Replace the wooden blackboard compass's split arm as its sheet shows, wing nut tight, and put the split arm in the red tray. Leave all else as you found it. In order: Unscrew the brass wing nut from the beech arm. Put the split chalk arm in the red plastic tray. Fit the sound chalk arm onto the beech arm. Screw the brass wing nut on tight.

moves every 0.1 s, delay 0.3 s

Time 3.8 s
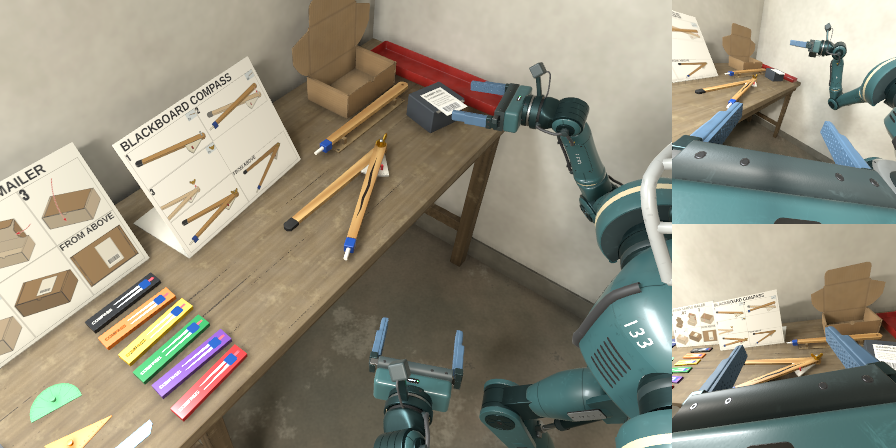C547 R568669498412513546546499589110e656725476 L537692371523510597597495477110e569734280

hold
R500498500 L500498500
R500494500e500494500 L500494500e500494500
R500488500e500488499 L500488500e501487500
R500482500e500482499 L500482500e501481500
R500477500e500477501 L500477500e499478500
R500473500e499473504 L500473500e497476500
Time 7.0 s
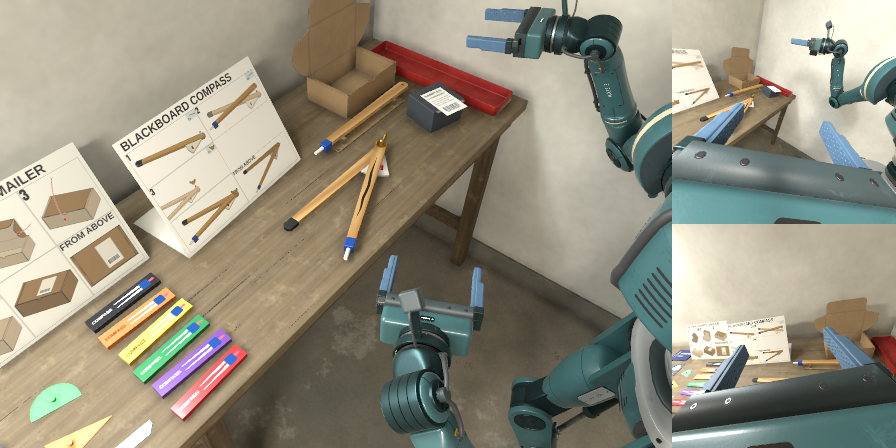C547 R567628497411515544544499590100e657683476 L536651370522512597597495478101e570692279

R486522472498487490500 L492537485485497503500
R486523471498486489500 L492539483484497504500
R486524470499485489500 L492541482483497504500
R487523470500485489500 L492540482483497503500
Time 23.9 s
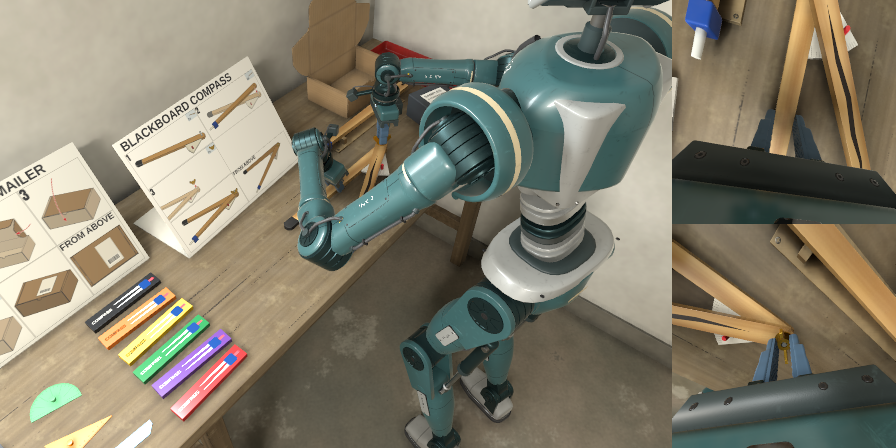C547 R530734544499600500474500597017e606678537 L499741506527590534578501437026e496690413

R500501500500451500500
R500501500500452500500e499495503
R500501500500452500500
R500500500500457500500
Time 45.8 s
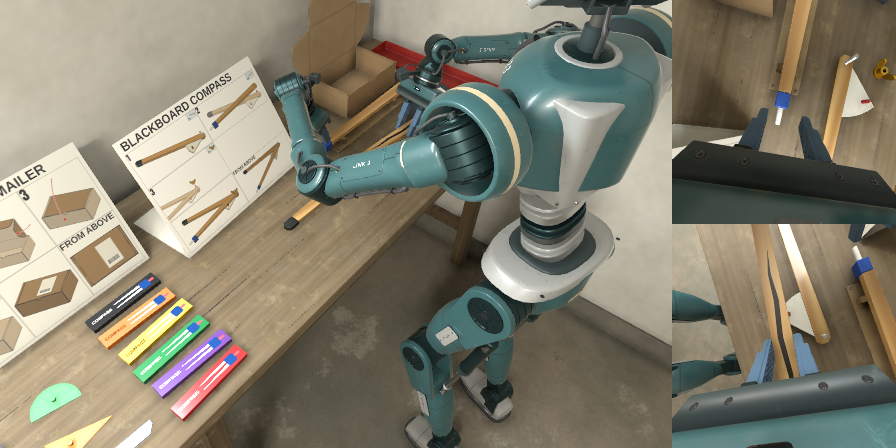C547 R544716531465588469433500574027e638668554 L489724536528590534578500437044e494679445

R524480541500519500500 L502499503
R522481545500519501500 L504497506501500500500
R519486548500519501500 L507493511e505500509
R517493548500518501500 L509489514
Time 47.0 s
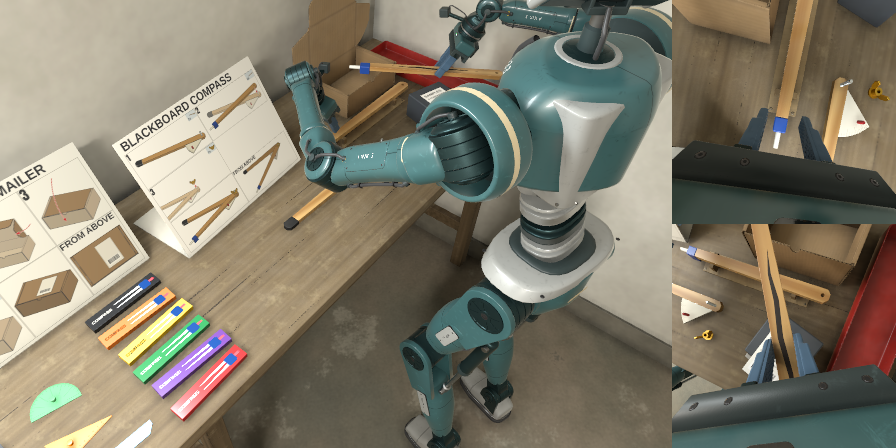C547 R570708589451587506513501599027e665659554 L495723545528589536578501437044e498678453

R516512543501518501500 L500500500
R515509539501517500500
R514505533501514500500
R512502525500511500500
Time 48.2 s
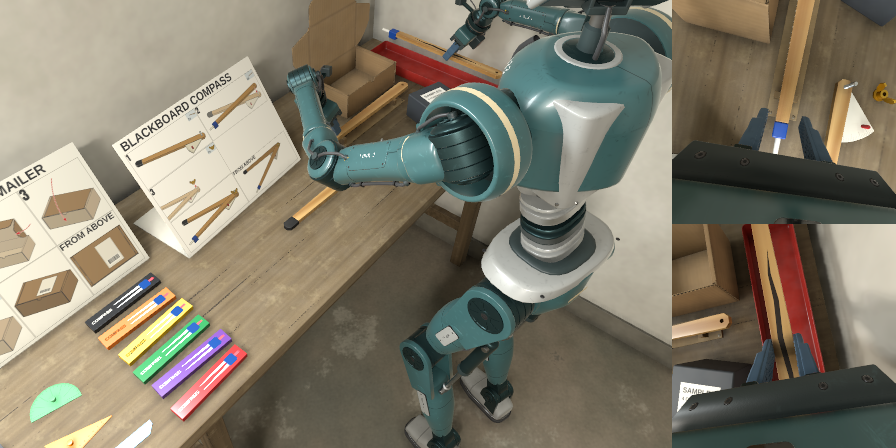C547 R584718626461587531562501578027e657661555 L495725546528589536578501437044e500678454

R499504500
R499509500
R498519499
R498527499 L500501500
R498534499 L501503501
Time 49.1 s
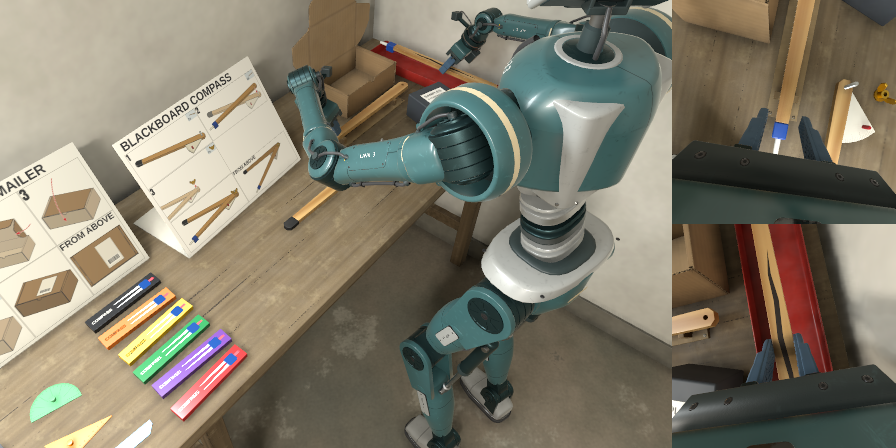C547 R583732626460587530562501578027e653666554 L496726547528589536578501437044e500678454

R500508500 L506517507499499500460
R501504500 L504513505500500500460
R501503499499500499511 L503508503501500500462
L501504502
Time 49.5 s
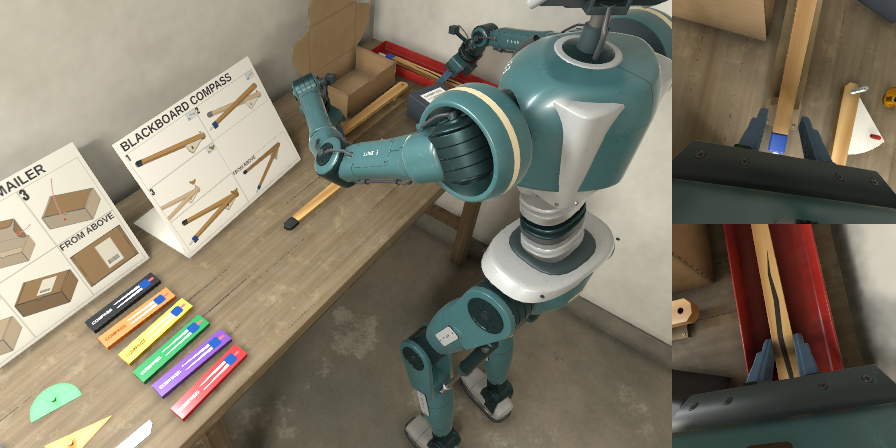C547 R582740626460587530562501578027e648670552 L498732549529589535578500437044e503679457

hold
hold
R500500500
R500497500
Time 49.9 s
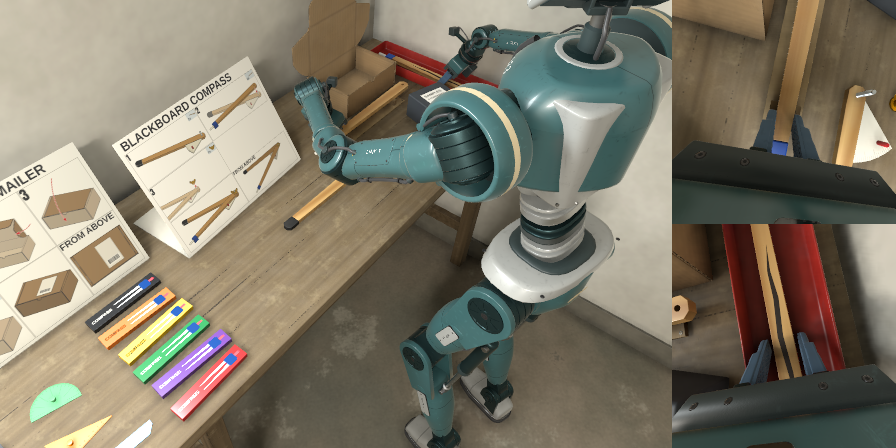C547 R583741626460587530562501578038e647670552 L499736550529589536578500437022e505679459

R501494500
R501488500 L501500500
R502482499 L502496499
R503476498 L502490499
R504472497 L502485498500500500500
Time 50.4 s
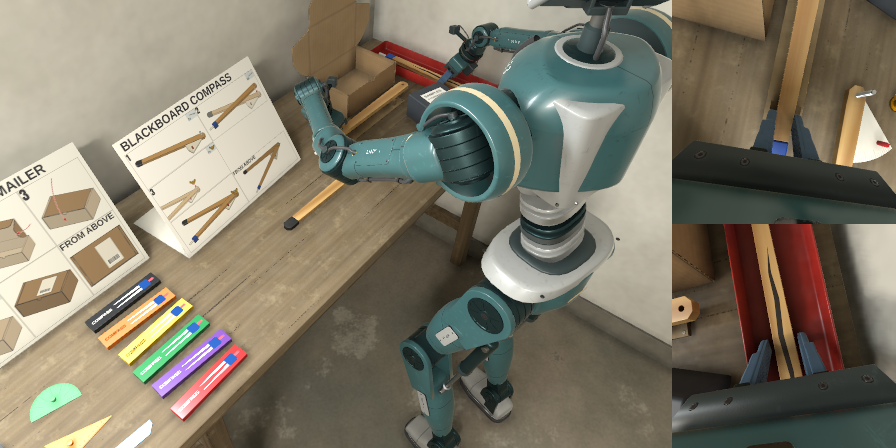C547 R583739626461587530562501578038e648670552 L499736550529589536578500437022e505679459

R504475497 L502486498
R503479498 L501491499
R502486499 L501495500
R501492499
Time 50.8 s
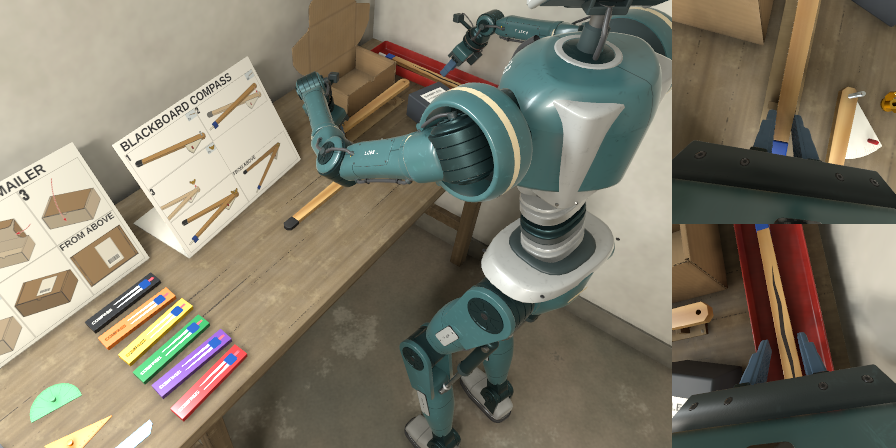C547 R584729625461587530562501578038e654666553 L500732550528589535578500438022e503679458

R500497499
R500498500
hold
hold
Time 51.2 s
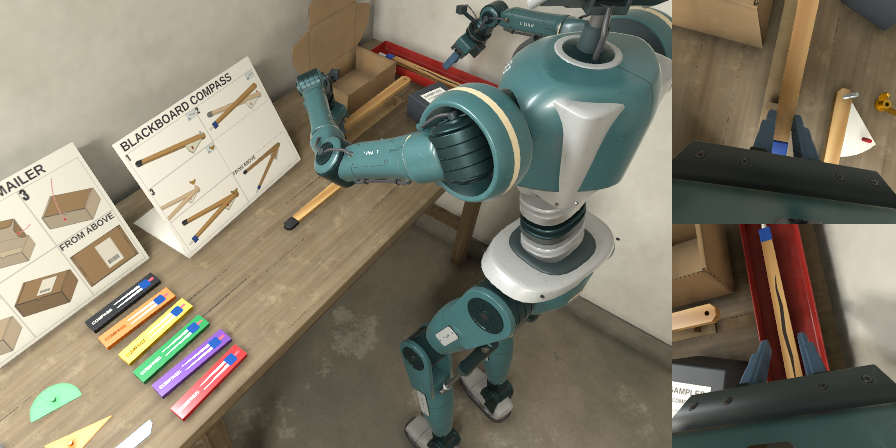C547 R585723624461587530562501578038e658663554 L501730550528589535578500437022e503679457

hold
R498501496500500500508 L500500496
R496500491499499499500 L500500492501499499500
R493498483499498498500 L499500484501497499500e496513481
R489494476498498497500 L499499476501496499500
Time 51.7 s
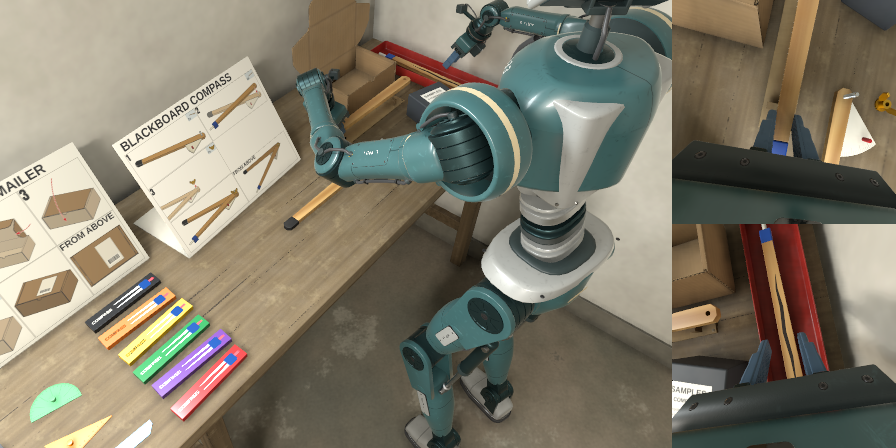C547 R585723624461587530562501578038e658663554 L500730550528589535578500438022e503679457

R486489469498498497500 L497498467500495500500
R484484466498498497500 L496498460500495500500
R484488465499499498500 L495498455500494499500
R482494466500499499500 L494497452500493499500
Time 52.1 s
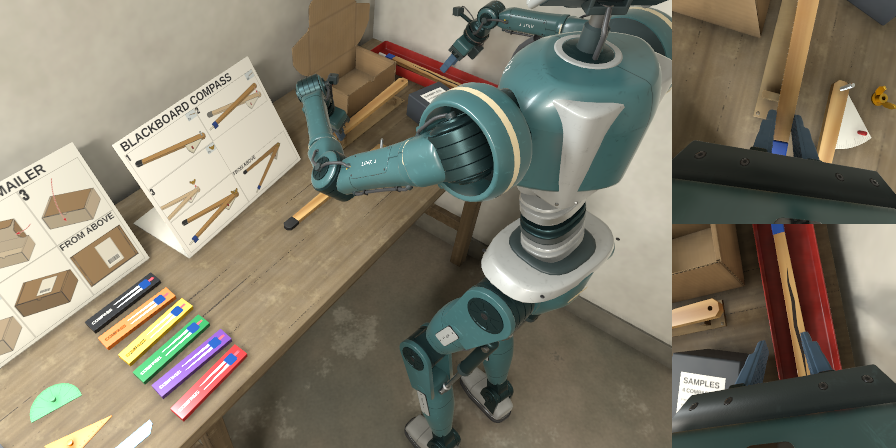C547 R583723619462588528561501579046e659662554 L500730545528589537580500440022e501684449

R479501461499498498500 L494497451500493499500
R476504455497498496500 L493497451501493499500
R476504452495497494500e483503503 L493497451501492499500
R476502451495496493500e479502504 L493497450500492499500
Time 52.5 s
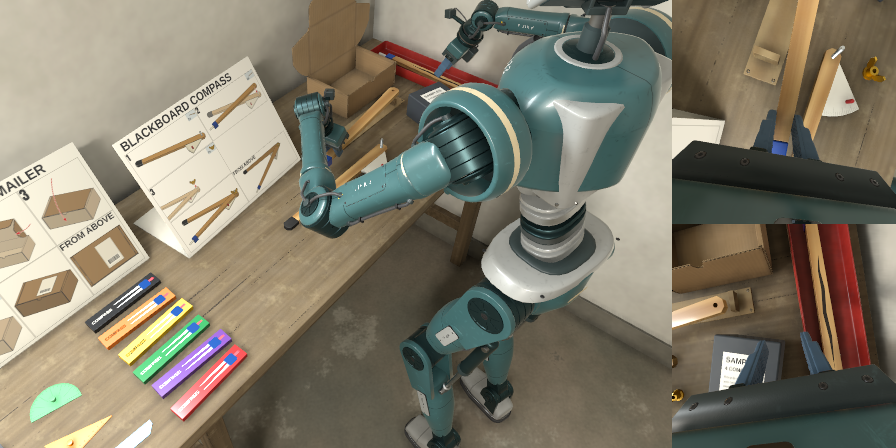C547 R575717602464590526559500581046e661661554 L498729524524589539586500449022e496688428

R477500451495496493500 L493497451500493499500
R478500451494496492500 L493497451500493500500
R478500450494496491500 L494498450500493500500e501477447
R478500450494496491500 L497500452500493499500
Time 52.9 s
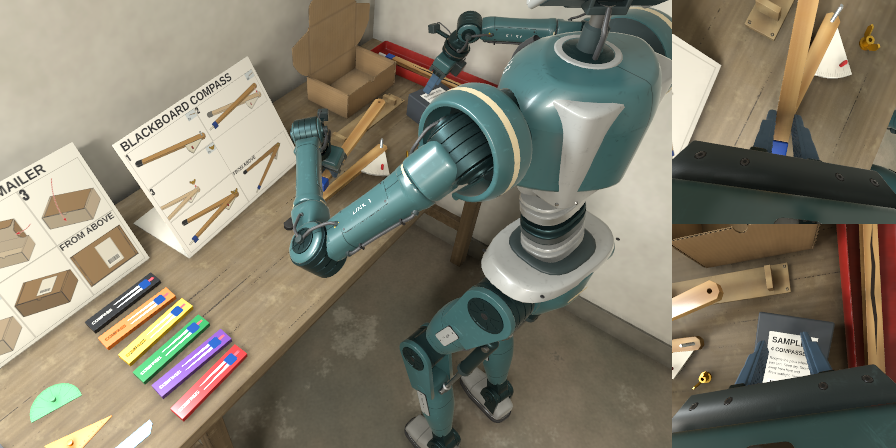C547 R565719581471594519555500583046e654663555 L496727502519588543591500459022e493686404

R478501449494496491500 L505502455500494500500
R478502450494496491500 L514504462500495500500
R480506454495496491500 L519507475
R482511458495496492500 L520508486
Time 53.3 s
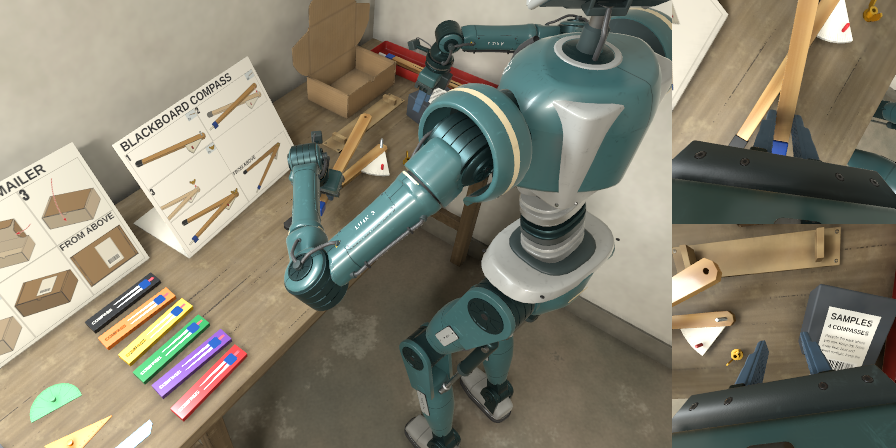C547 R556719560482598510550500586046e641666555 L494727481515588545595500469022e493676381

R486516468496497494500 L516506493
R491519478497498496500 L510503497
R496515490499499498500 L505501499
R499510498
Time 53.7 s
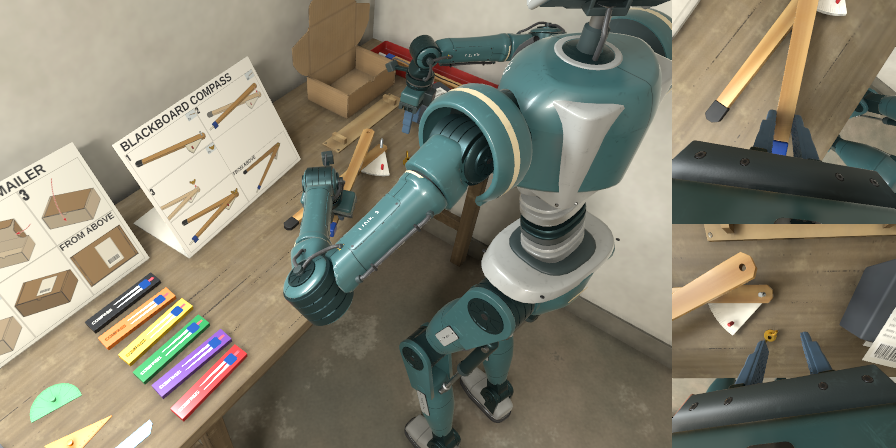C547 R548721541494600503545501589046e624668551 L500729469513588545596500474022e495667370

R500506500
R500503500
hold
hold
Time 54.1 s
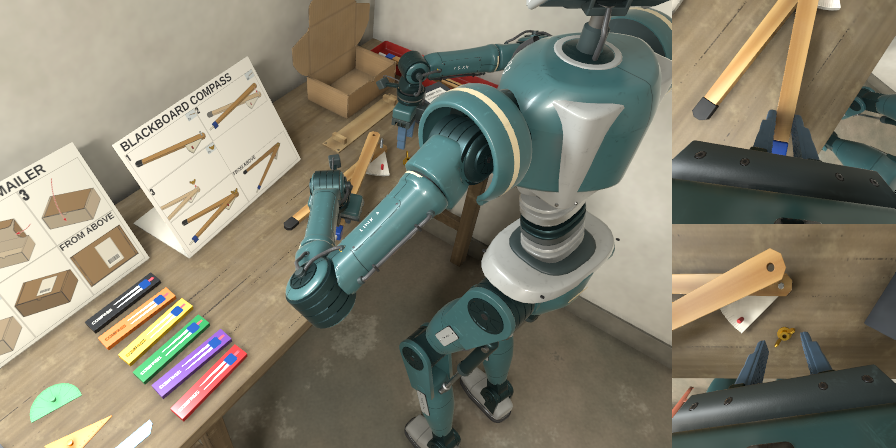C547 R545728533499600499543501590046e619671548 L504730468513588545596500473022e496667369

L500500501501499500500
hold
hold
hold
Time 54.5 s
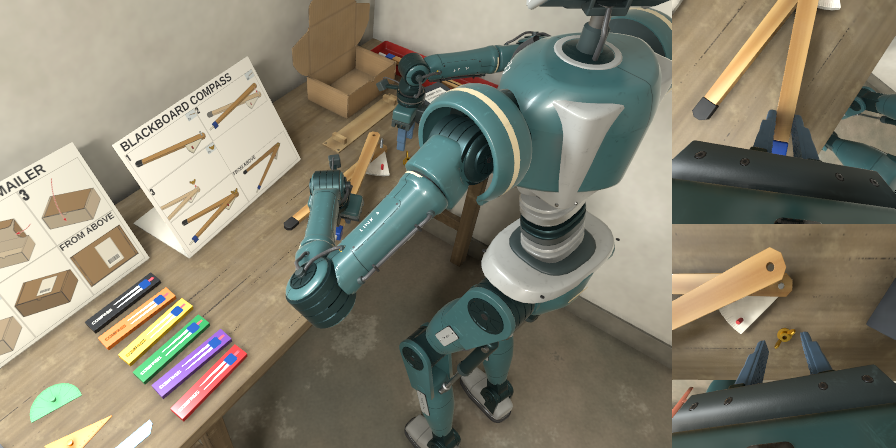C547 R545729533499600499543501590046e619672548 L504730468513588545596500473022e496667369

L502500499
L504500499
L507499499
L511499499501499500500
L512500499502499500500
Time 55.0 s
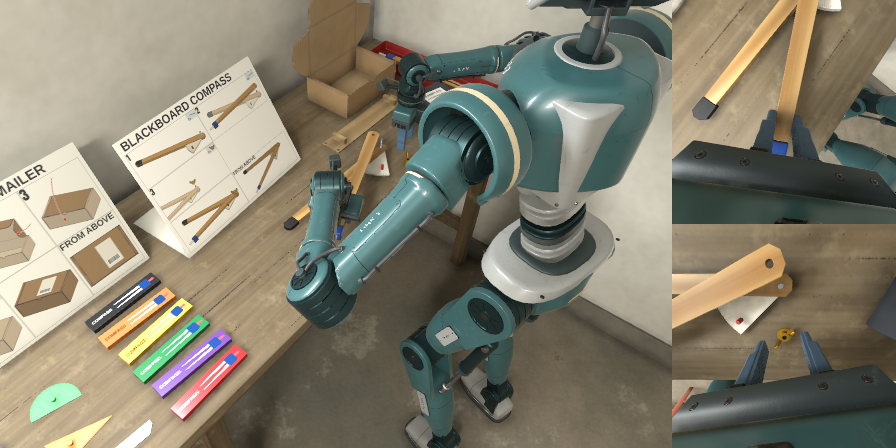C547 R545729533499600499543501590046e619672548 L504730468512588545597500474022e496667369

L512500498
L508500499
L505500499
hold
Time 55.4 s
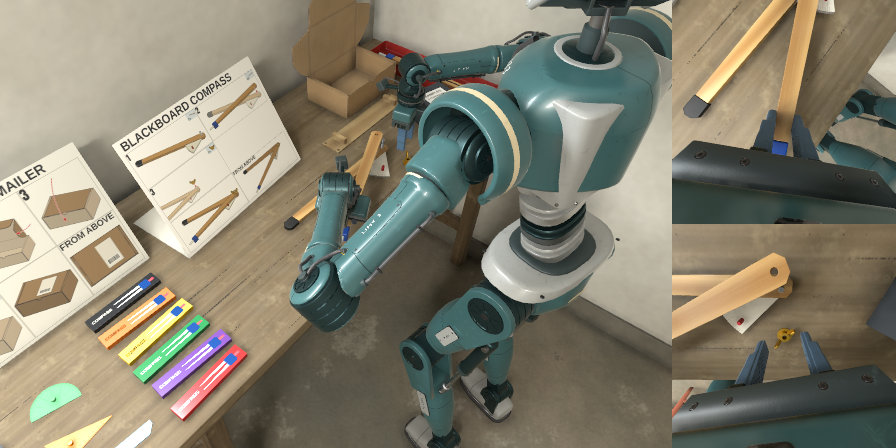C547 R545729533499600499543501590046e619672548 L508731467511588546597500476022e497668368

L501499500
hold
hold
hold
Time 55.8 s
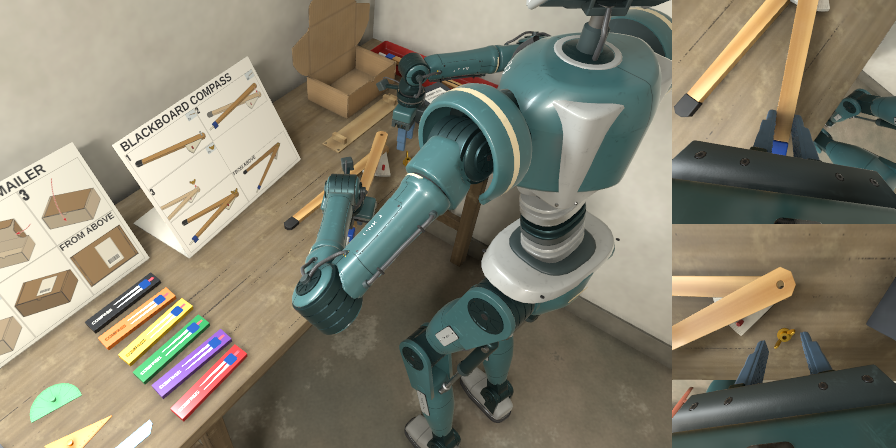C547 R545729533499600499543501590046e619672548 L510731467512588547597500475022e498668368

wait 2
R500500500500498500500 L501502500501500499500
R500500500500496500500 L501504500
R500501500500494500500 L501506500
R501501500500491500500 L500507500501500500500
R501501500500487500500 L500510499
R501502499500484500500 L500513499
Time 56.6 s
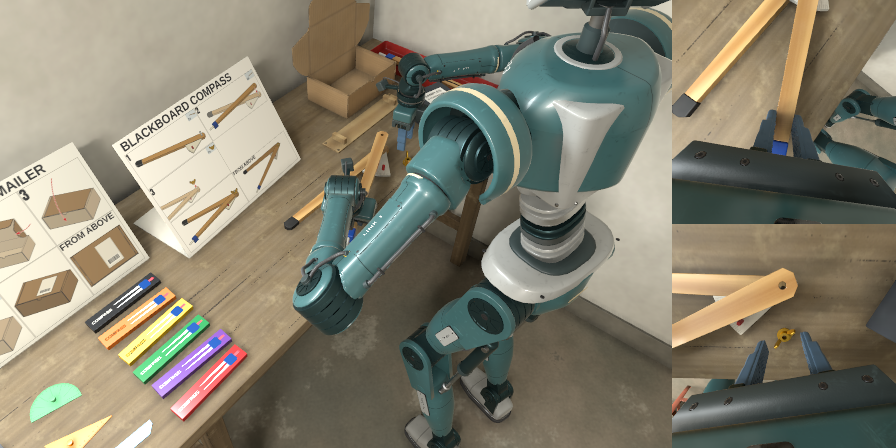C547 R545729533499600499541501591046e619672548 L511731467512587547597500475022e498669367

R501502499500482500500 L500514499
R501502499500481500500 L500513499
R501502499500481500500 L500509500
R501502499500481500500 L500507499
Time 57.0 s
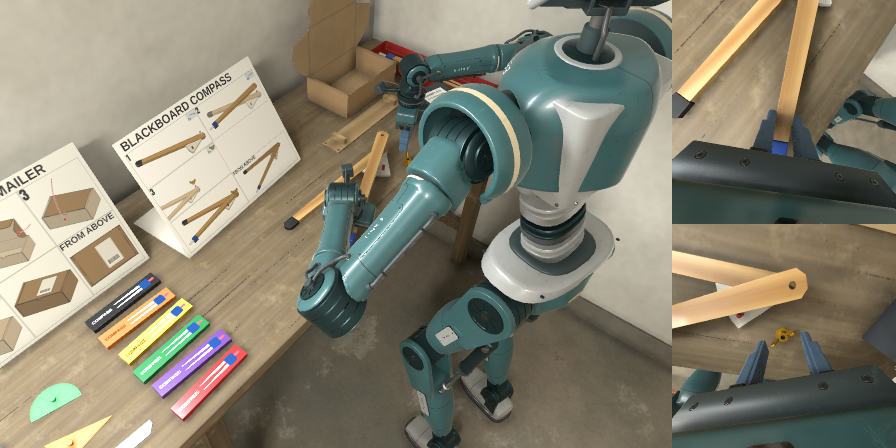C547 R545729533499600499523501597046e619671549 L511735467513587549597500475022e500671367

R500503500500481500500
R500503500500482500500
R501502500500482500500
R501502500500481500500
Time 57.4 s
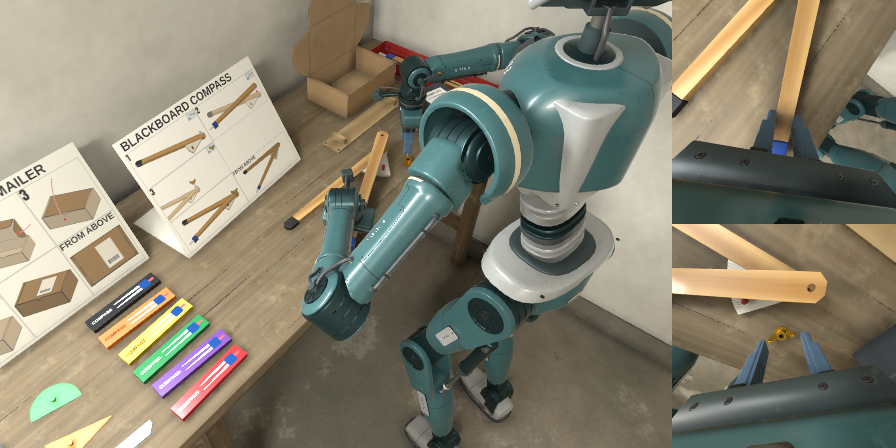C547 R546730533499600499494500600046e619669549 L511738467512586549597500475022e501672367

R500502500500481500500
R500502499499481500500
R501502499499481500500
R501503500500482500500
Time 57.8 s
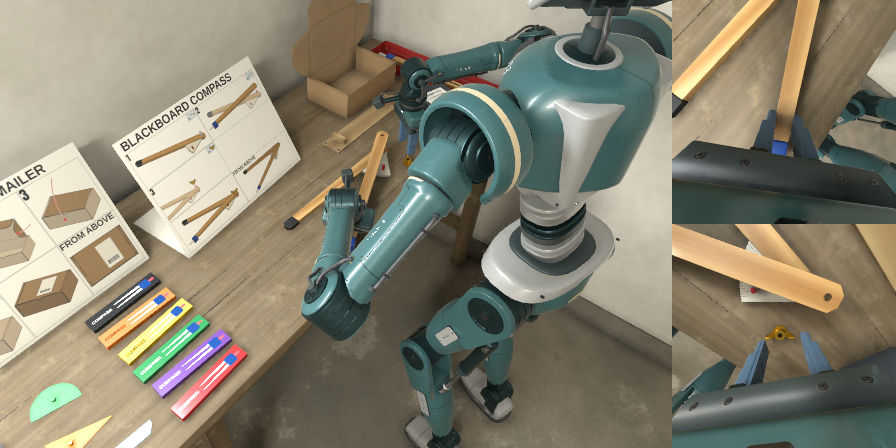C547 R546731533499600500467500594046e619668550 L511738467512586549597500475022e501672367

R500503500500482500500
R500502500500481500500
R500502499500481500500
R501503499500481500500
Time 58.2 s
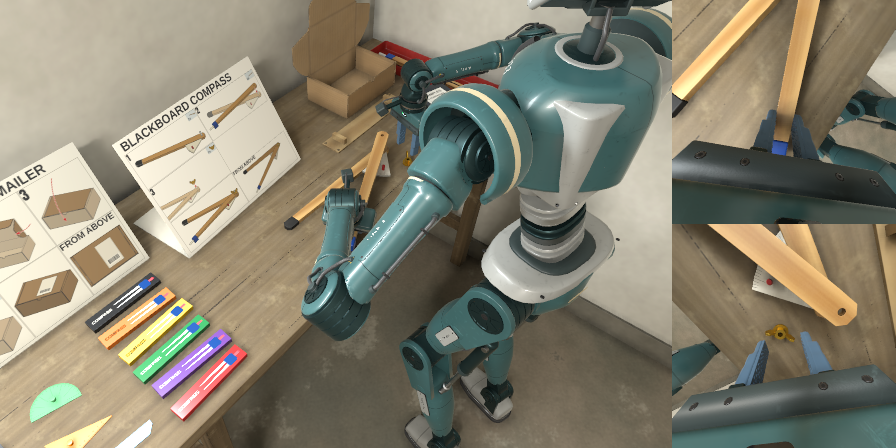C547 R547732532499600499442500581046e619667551 L511738467512586549597500475022e501672367

R501503499500481500500
R501503500500482500500
R500503500500481500500
R500503500500481500500
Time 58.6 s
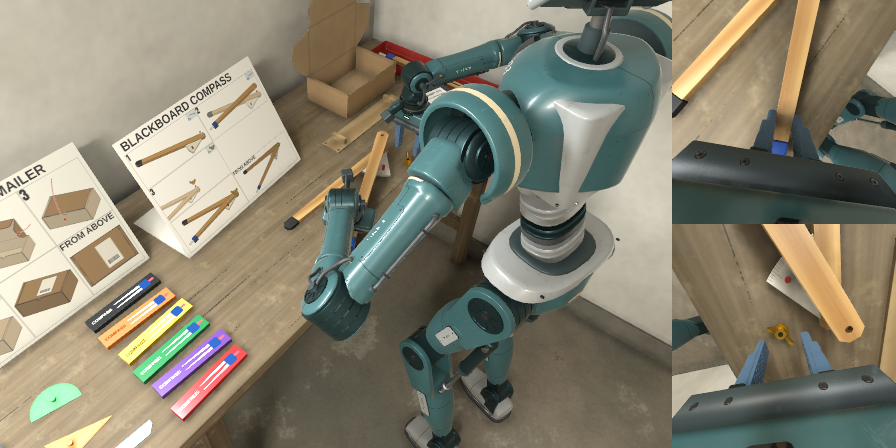C547 R547733532499600499421500561046e619666551 L511738467513586549597500475022e501672367

R500503500500481500500
R501504500500482500500
R501505499500482500500
R501505499500482500500
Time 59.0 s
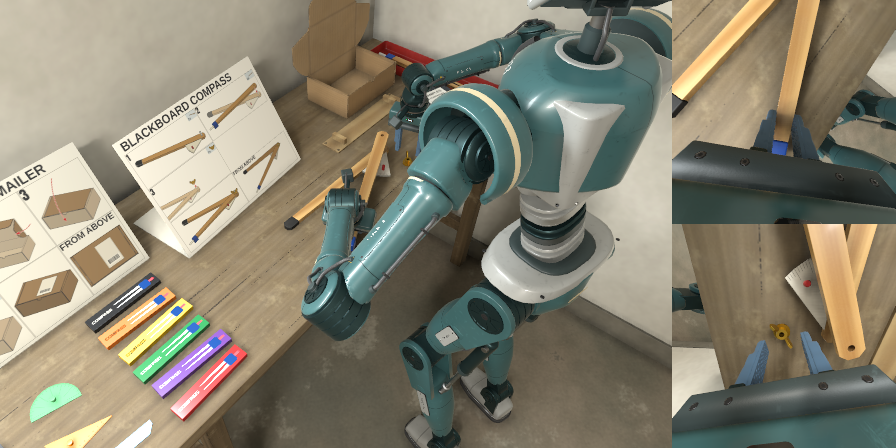C547 R548734532499600499407499536046e619665551 L511738467513586549597500475022e501672367

R500506499500483500500
R500507500500486500500
R500507500500490500500
R500508500500493500460
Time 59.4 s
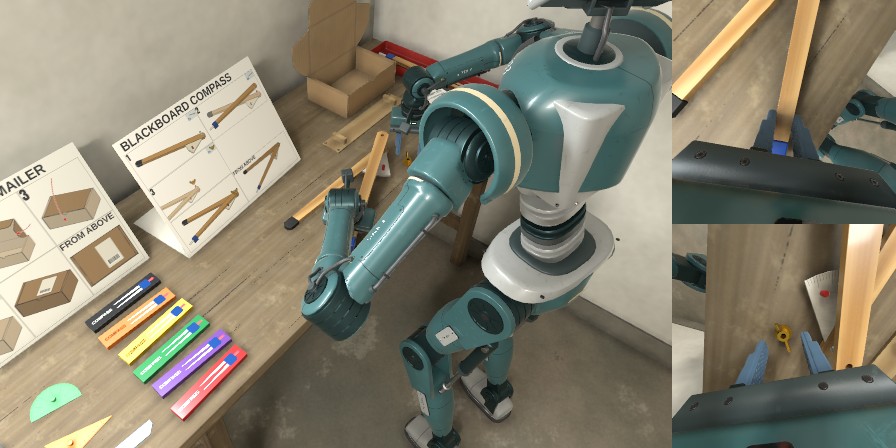C547 R548736531499600499400499509046e619664552 L511738467513586549597500475022e501672367

R500510500500496500460
R500510500500499499460 L500507499
R500506500500500499464
hold
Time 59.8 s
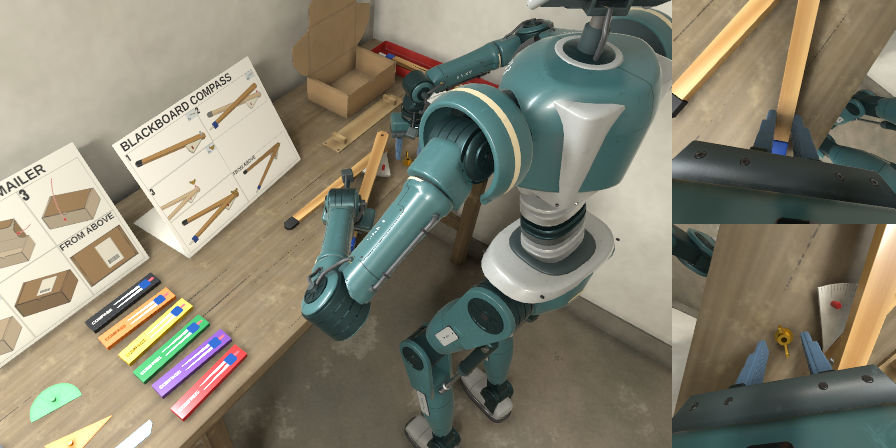C547 R548739531499600499400499492045e618665551 L511738467513586549597500475022e501672367

R499501501
R499500501
R499497501
R499491501
